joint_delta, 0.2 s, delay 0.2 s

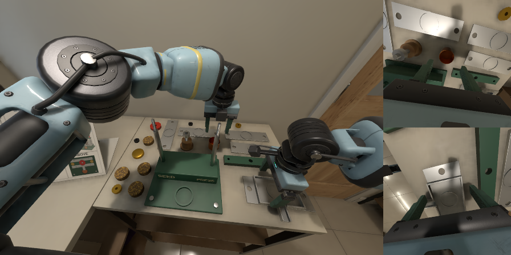R joints 117 54 -93 128 -92 87 -14, 400 -220 46, 0 0 -100, 100 -4 0, 104. L joints 137 -10 -121 53 127 -77 52, 575 -60 108, 0 0 -100, -2 -100 0, 66. Torso joints 399. Base. Head 5 42. Camera 200 7 450, 74 7 -67, 9 -100 0

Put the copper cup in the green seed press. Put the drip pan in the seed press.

R501565506510502507445500 L456503497508463532517500 T499 B500500500
